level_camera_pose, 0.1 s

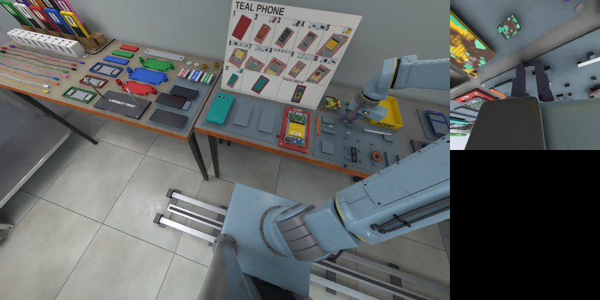R 480 472 387, 0 100 0, 81 0 -59, 15. Base. Camera 1309, 0 89 46, 100 0 0
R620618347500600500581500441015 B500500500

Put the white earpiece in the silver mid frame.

R620617347500600500581500441000
